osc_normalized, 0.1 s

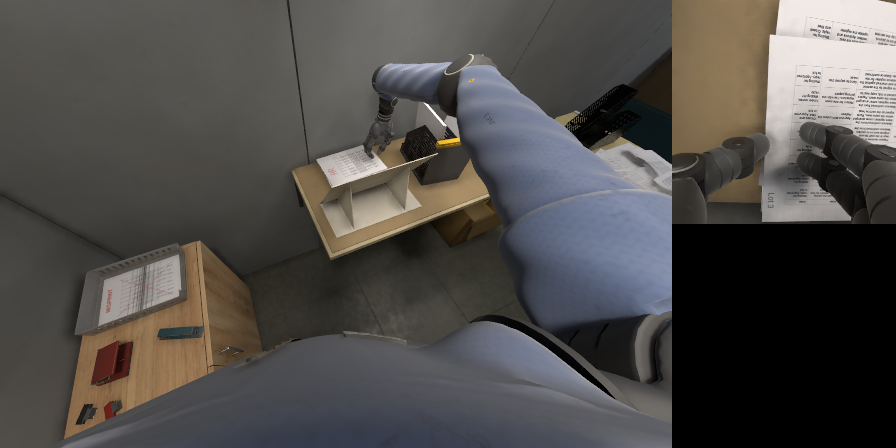R 1038 -288 987, -3 7 -100, -34 94 8, 26, tips 0 -25 177, 15 24 178, -15 23 178. Base. Head -5 56. Camera 132 -11 1730, 55 -5 -83, -9 -100 0

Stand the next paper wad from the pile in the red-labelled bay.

[-0.017, 0.041, -0.016, 0.000, 0.000, 0.000, 0.66, 0.000, 0.000, 0.000, 0.000, 0.000, 0.000, 0.000, 0.000, 0.000, 0.000, 0.000, 0.000, 0.000, 0.000]
